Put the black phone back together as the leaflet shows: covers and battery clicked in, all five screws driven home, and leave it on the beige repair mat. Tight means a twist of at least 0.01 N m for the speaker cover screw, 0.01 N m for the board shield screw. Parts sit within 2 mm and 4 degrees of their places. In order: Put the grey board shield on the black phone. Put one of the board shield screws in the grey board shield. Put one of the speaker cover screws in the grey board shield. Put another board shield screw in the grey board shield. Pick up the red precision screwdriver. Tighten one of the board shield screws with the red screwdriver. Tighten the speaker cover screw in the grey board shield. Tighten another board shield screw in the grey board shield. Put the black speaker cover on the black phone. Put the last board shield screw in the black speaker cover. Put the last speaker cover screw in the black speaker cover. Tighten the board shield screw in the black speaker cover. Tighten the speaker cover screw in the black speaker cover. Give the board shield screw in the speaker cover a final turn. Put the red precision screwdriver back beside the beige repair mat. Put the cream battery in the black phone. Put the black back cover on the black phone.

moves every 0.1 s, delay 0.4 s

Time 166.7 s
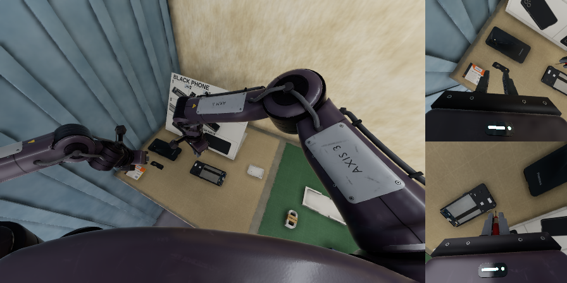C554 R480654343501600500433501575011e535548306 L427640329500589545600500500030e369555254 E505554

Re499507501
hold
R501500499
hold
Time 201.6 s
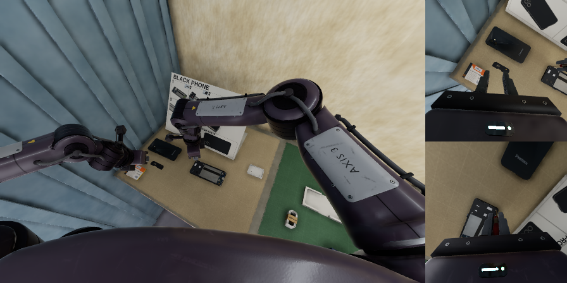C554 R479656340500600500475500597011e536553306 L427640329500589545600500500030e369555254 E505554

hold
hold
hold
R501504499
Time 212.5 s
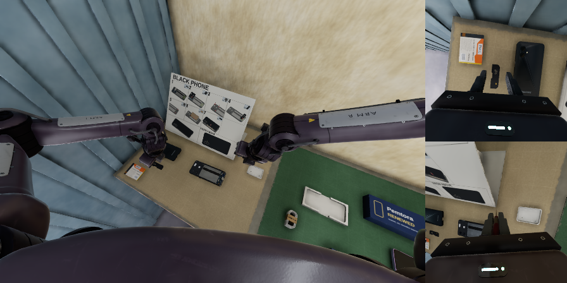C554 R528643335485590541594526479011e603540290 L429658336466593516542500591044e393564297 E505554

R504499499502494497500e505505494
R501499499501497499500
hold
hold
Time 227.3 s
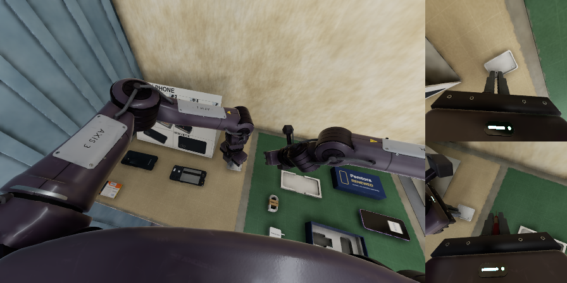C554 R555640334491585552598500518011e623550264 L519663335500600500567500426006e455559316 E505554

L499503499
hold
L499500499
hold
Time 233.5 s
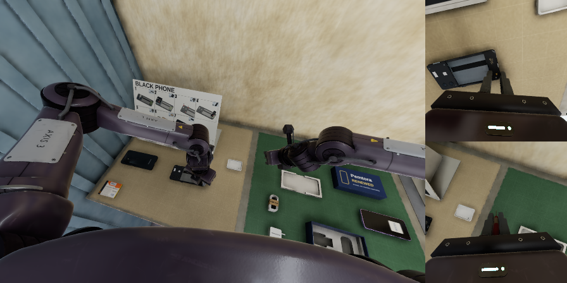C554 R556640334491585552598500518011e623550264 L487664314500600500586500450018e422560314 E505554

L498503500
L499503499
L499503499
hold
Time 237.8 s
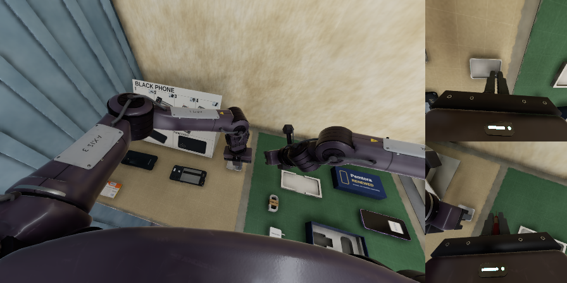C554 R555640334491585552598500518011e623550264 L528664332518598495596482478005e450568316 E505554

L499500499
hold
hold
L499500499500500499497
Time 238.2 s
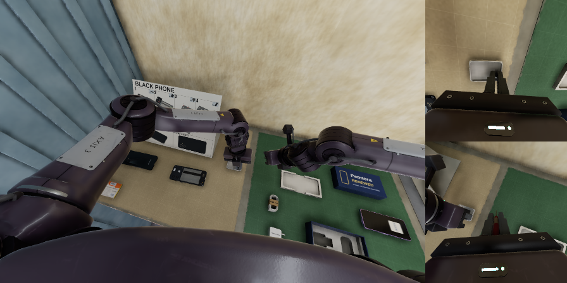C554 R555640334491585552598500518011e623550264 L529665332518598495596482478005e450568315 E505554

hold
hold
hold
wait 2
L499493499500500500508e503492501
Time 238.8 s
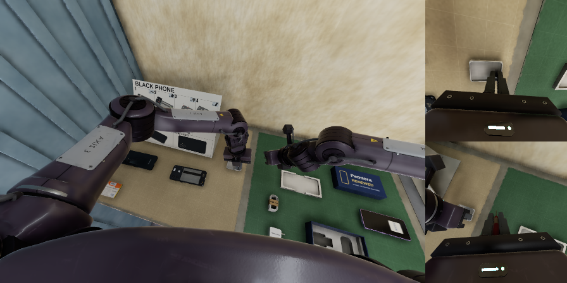C554 R555640334491585552598500518011e623550264 L529665332518598496596481478003e450569316 E505554

L496487499500499501500e498490501
L483487497500495502500e487495502
L469492495500492504500e478496502
L458497495500489505500e474496502
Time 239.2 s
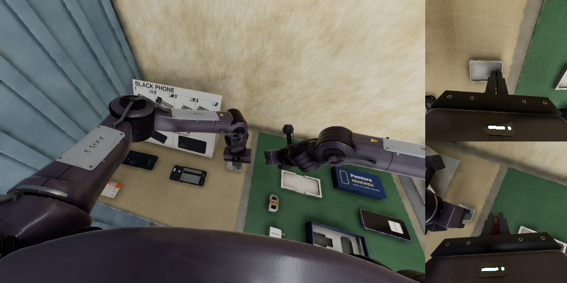C554 R555640334491585552598500518011e623550264 L529666332518598496596481478002e450569316 E505554

L453500494500487506500
L451501493500487507508
L453501493500488507500
L460501494500489505500
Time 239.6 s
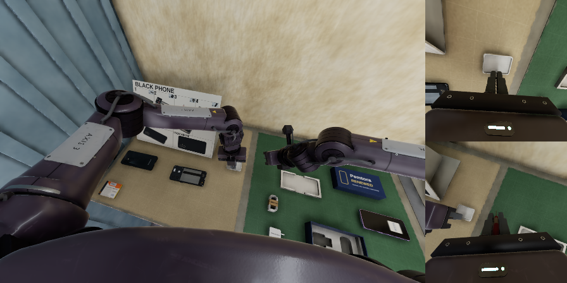C554 R555640334491585552598500518011e623550264 L521662331515599497597484484002e443566316 E505554

L467500495500491504500
L474500496500493504500
L481500498501495503500
L488500499
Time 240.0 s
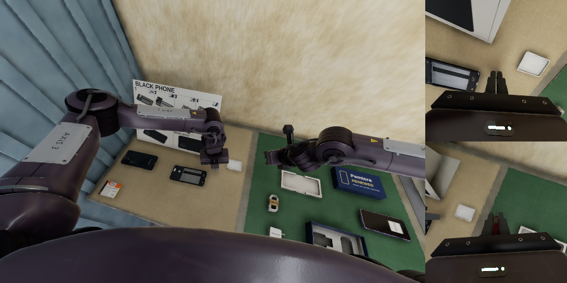C554 R556640334491585552598500518011e623550264 L499662328505600499600495506003e430564316 E505554

L493500498500499501500
hold
L499499499
hold
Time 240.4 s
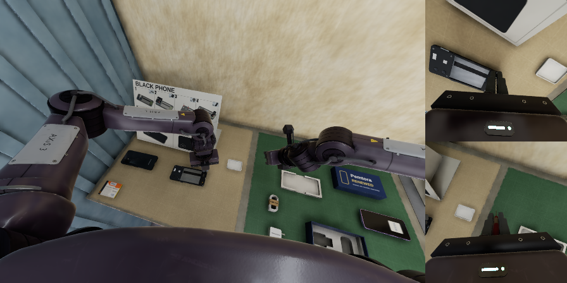C554 R556640334491585552598500518011e623550264 L489662327501600500599499516003e422564314 E505554

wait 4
L500503499
L500506500
L499505500
L499504499
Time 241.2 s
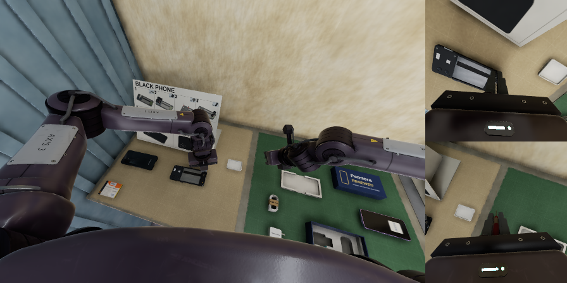C554 R556640334491585552598500518011e623550264 L488662327500600500599500516003e422564314 E505554

hold
hold
hold
L499500499
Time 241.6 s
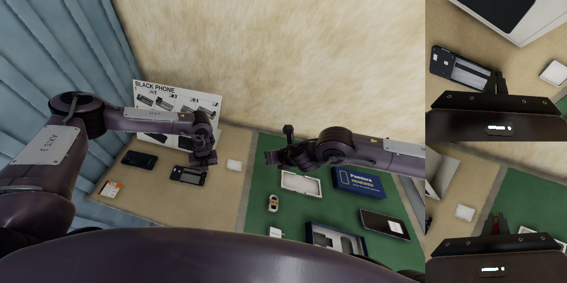C554 R556640334491585552598500518011e623550264 L488664327500600500599500516003e422565314 E505554

L500501499
L500502499
L499502499500500500514
hold
hold
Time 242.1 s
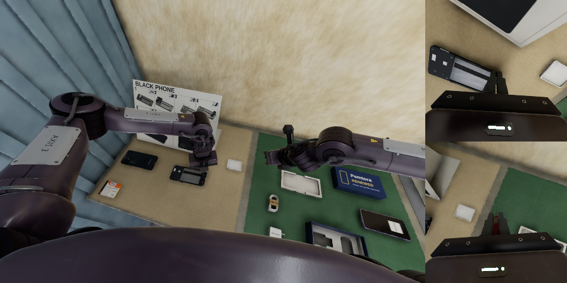C554 R556640334491585552598500518011e623550264 L488665327500600500599500516003e422565314 E505554

hold
hold
hold
hold
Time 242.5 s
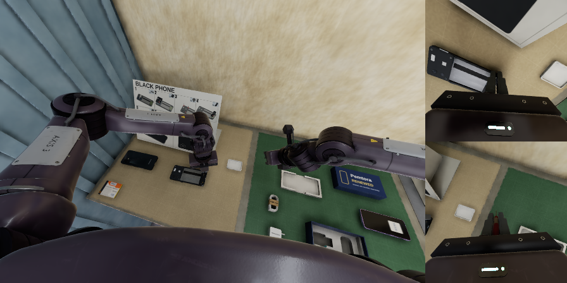C554 R556640334491585552598500518011e623550264 L488665327500600500599500516003e423566314 E505554

hold
hold
hold
hold
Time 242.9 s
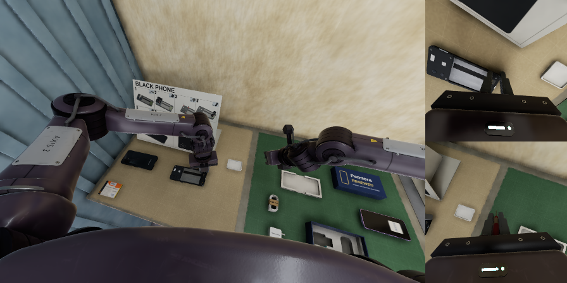C554 R556640334491585552598500518011e623550264 L488666327500600500599500516017e423566314 E505554

L499496499
L498494498
L494495497
L489498496
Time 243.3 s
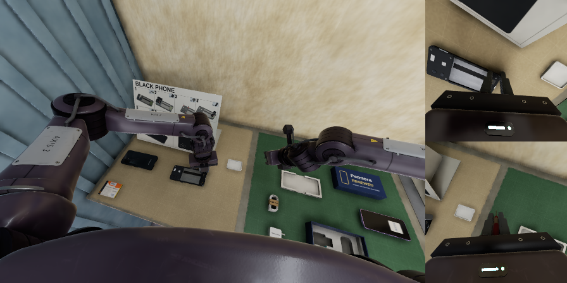C554 R556640334491585552598500518011e623550264 L488666327500600500599500516017e423566314 E505554

L491500496
L496501498
L499503499
L500503499
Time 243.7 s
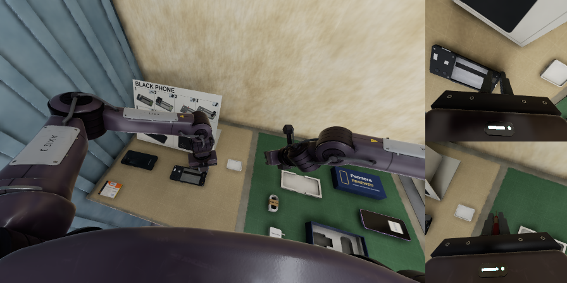C554 R556640334491585552598500518011e623550264 L488664327500600500599500516017e421565313 E505554

L500503499
L499504499
L499505499
hold
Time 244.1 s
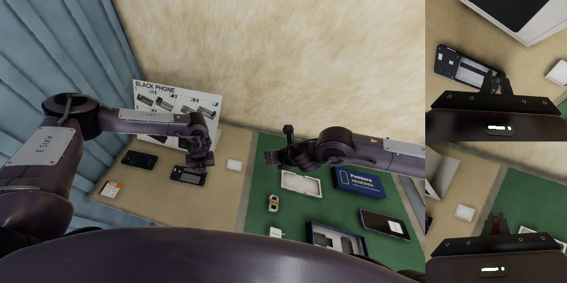C554 R556640334491585552598500518011e623550264 L485665326500600500599500516017e419565313 E505554

hold
hold
hold
L499500499
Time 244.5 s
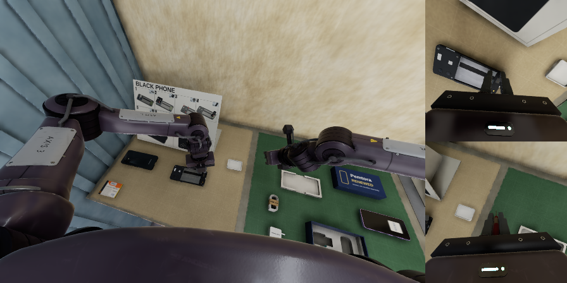C554 R556640334491585552598500518011e623550264 L485665326500600500599500516016e420566313 E505554

L499497499
L502497500
L505497500
L506498499
L506499499
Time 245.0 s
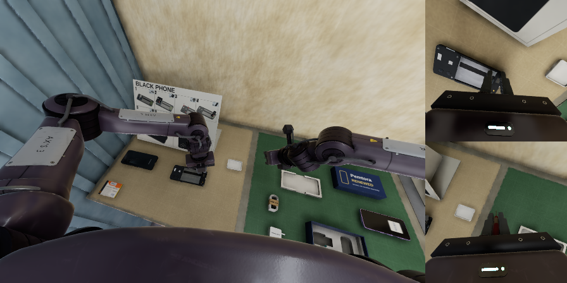C554 R556640334491585552598500518011e623550264 L485665326500600500599500516017e419565313 E505554

L503502500
L500503500
L499502499
hold
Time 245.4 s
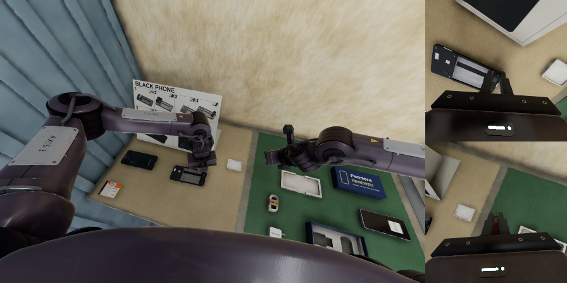C554 R556640334491585552598500518011e623550264 L488664326500600500599500516017e421565313 E505554

hold
L499499499501500500497
L499499499500499500496
hold
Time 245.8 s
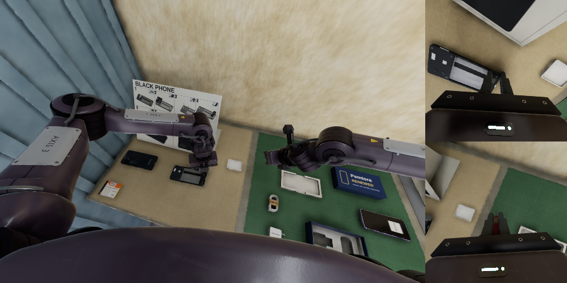C554 R556640334491585552598500518011e623550264 L488665326500600500599500516017e422566313 E505554

hold
L500500500501501499497
hold
L499500499500500500497
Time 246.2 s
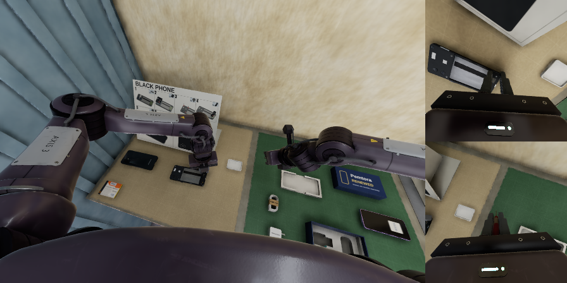C554 R556640334491585552598500518011e623550264 L488665326500600500599500517013e422566314 E505554

L498499499
L499499499500500500497
L499499499
hold
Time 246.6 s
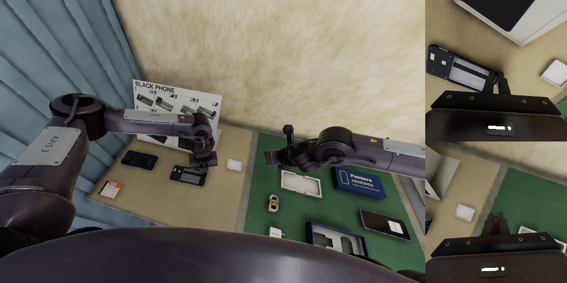C554 R556640334491585552598500518011e623550264 L488665327500600500599499516003e422566313 E505554

L499500499500500500508
hold
hold
L499499499
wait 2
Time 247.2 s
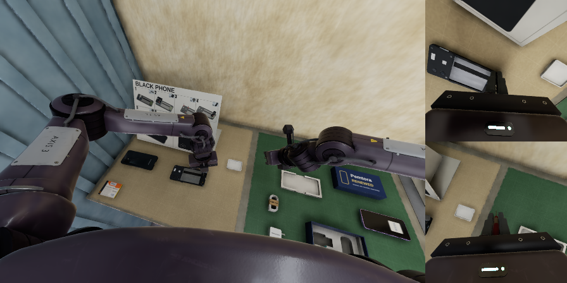C554 R556640334491585552598500518011e623550264 L488665327500600500599500516002e422566313 E505554

hold
L499498499
L499497499
L499497499
hold
L500500499
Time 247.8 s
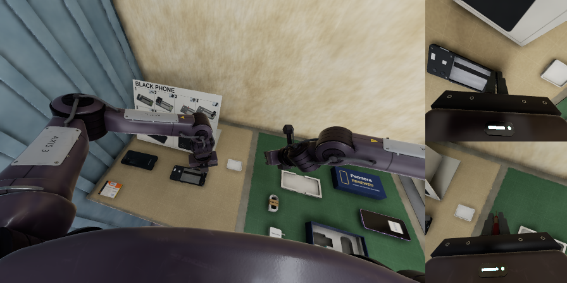C554 R556640334491585552598500518011e623550264 L488665326500600500599500516003e422566313 E505554

L500501499
hold
hold
hold
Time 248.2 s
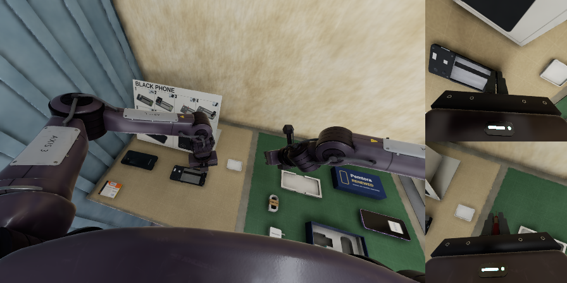C554 R556640334491585552598500518011e623550264 L488664326500600500599500516003e422566313 E505554

L499500500
L499501500
L499502499
L499502499500500500515
hold
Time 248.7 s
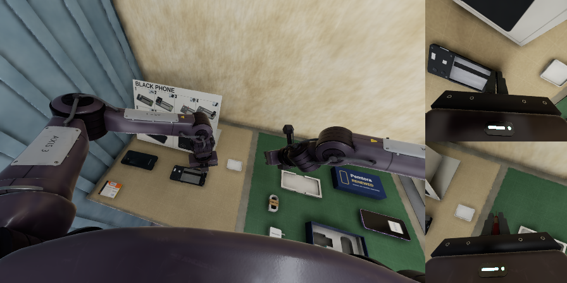C554 R556640334491585552598500518011e623550264 L488665327500600500599500516003e422566314 E505554

hold
hold
hold
hold
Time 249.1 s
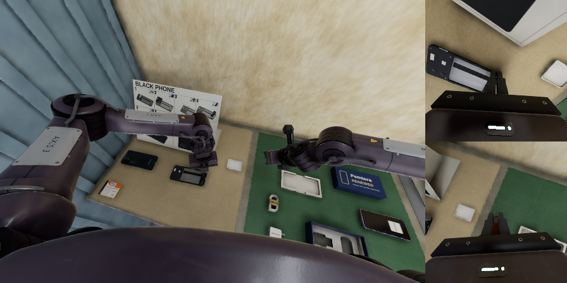C554 R556640334491585552598500518011e623550264 L488666327500600500599500516003e422566313 E505554

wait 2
L499496499
L498494499e500494501
L493495498
L489498496
L491500497
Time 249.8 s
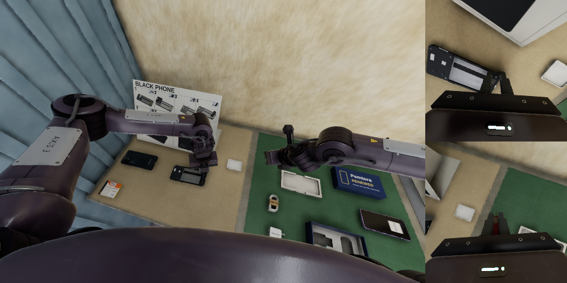C554 R556640334491585552598500518011e623550264 L488666327500600500599500516018e422566314 E505554

L496502499
L499503499
L499503499
L499503499
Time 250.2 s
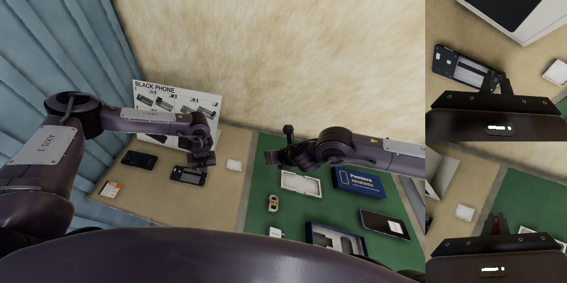C554 R556640334491585552598500518011e623550264 L486664326500600500599500516018e420565313 E505554

L499503499
hold
hold
hold
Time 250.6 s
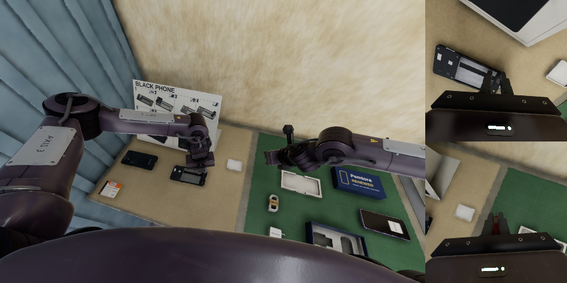C554 R556640334491585552598500518011e623550264 L485665326500600500599500516017e419565313 E505554

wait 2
R490501497499492495500 L499495499
R479503494498484490500 L496487499
R469505492497476486500 L482482500503499500500
R462506489495470483500e468489547 L466481501506499501500
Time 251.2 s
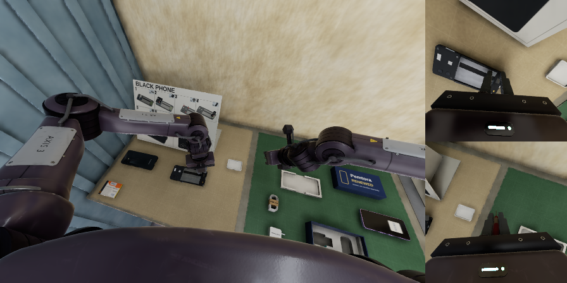C554 R556640334491585552598500518011e623550264 L485665326500600500599500516017e419565313 E505554

R458506488495467482500e460486549 L454482501508500501500
R458506488495466483500e457489544 L448485501509500502500
R460507488494466484500 L446486501509500502500
R461507488494466486500 L447486502510500502500
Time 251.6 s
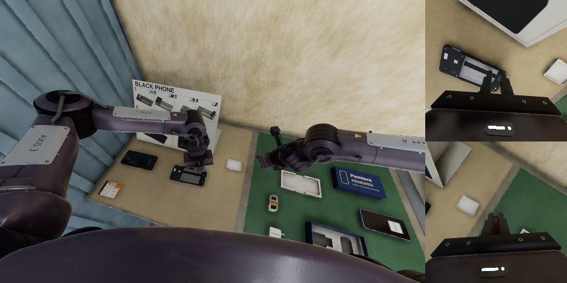C554 R547642332491588547591488540011e617548274 L482661326500600502599500517018e415562312 E505554

R461507488494465487500 L448486502510500502500
R461507488494464488500 L448486502509499502500
R461506488493464489500 L447486502509499502500
R461506488493464490500 L447486501509500502500
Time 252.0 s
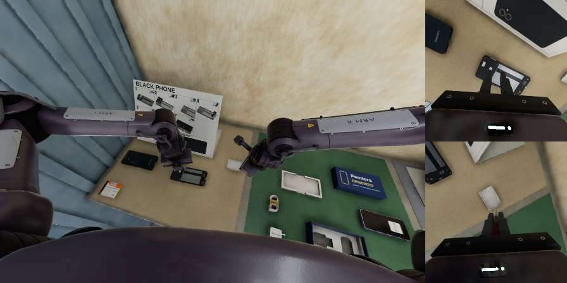C554 R530645327493593536553473580011e600543293 L461654327498599515599500517018e396557301 E505554

R461506488493464492500 L447485502510500501500
R462507488493464493500 L449485502510499501500
R462507489493463494500e454498505 L459488500507500502500
R463506489493464496500 L472491500505500502500
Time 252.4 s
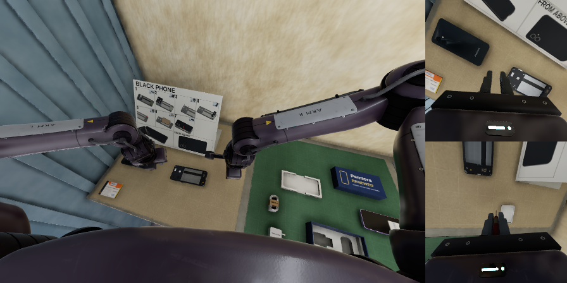C554 R515648322495597525504475597011e579542304 L440648328495596528598500518018e378555279 E505554

R469505491494469497500 L484494502504500501500
R475504492495475498500 L492497501
R481503494496481499500
R487502495497486499500
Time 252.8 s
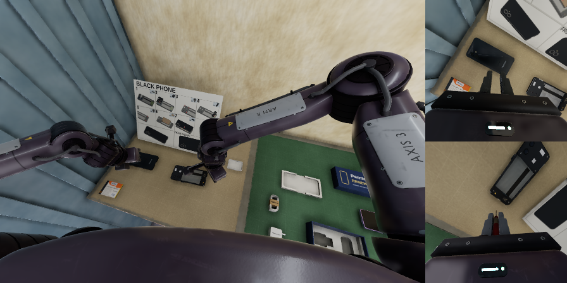C554 R495652317498599510443491581011e559542308 L416642329493591541598500518018e369555251 E505554

R492501496498491500500
R496500498499495500500
R499499499500498500500
hold
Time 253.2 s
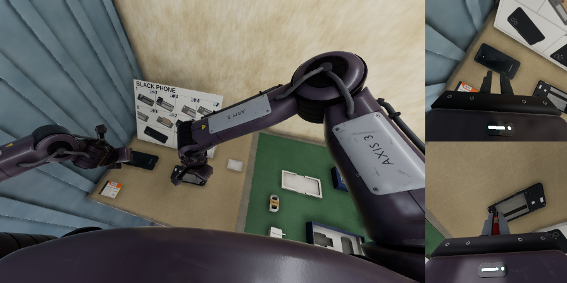C554 R483654314500600501415499553011e545542307 L411641330492589545598500518018e369555245 E505554

hold
hold
hold
hold
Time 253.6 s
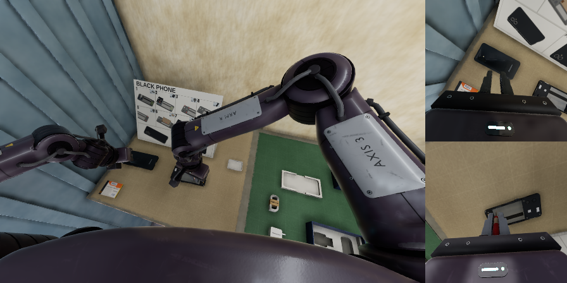C554 R480654313500600499410501544011e542542307 L411641330492589545598500518018e369555245 E505554

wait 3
R502500499 L502498498
hold
L502499499
R501499498
hold
R502499499
R508500499
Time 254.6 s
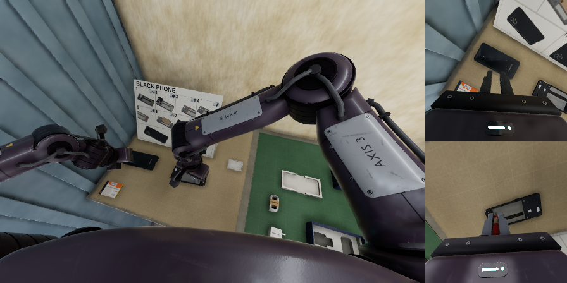C554 R481655313500600499410500544011e542542307 L411640330492589545598500518018e369555245 E505554

R514501498
R515501497
R513501497
R508501498
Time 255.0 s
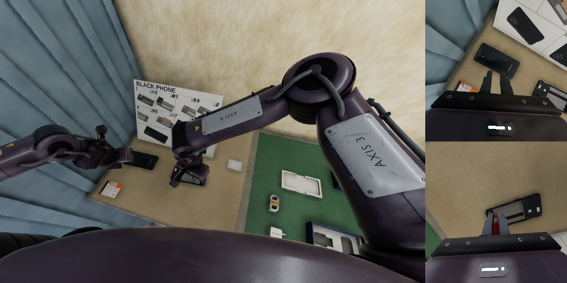C554 R481655313500600499410500544011e542542307 L411640330492589545598500518018e369555245 E505554

R503501499
hold
hold
R501500498
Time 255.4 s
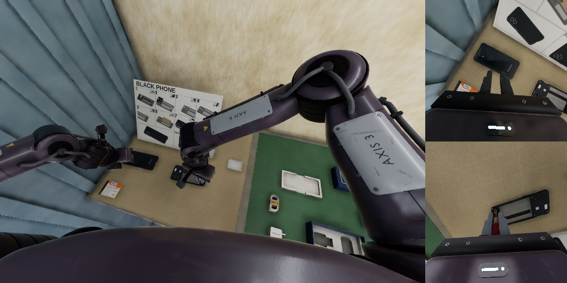C554 R486655312500600499410500544011e546542307 L411640330492589545598500518018e368555245 E505554

hold
hold
hold
hold
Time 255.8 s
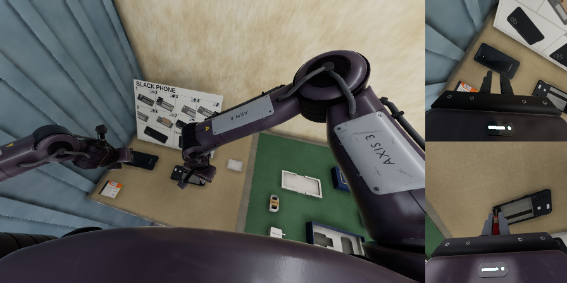C554 R487656312500600499410500544011e547542307 L411641330492589545598500518018e369555245 E505554

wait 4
R502501500
R503502500
R502504499
R501505499500504500500
R501504498500523500500
R501504498500543500500
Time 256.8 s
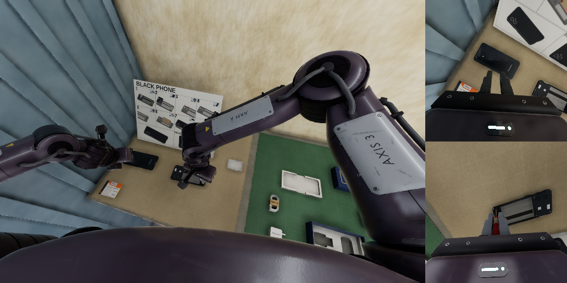C554 R487656312500600499410500544011e547542307 L411640330492589545598500518018e369555245 E505554

R501504498500552501500
R501504498500554501500
R501504498500554500500
R501504498500554500500
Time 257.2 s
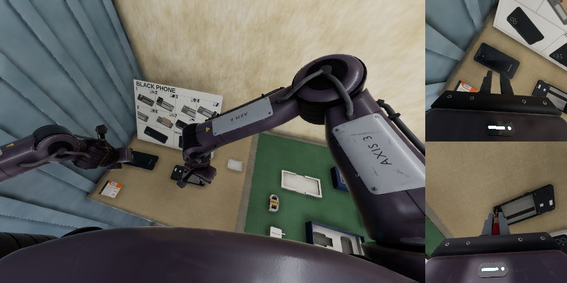C554 R487657313501600500418501558011e548544308 L411640330492589545598500518018e369555246 E505554

R501504498500554500500
R501504498500554500500
R501504498500555499500
R501504498500555499500e498510499
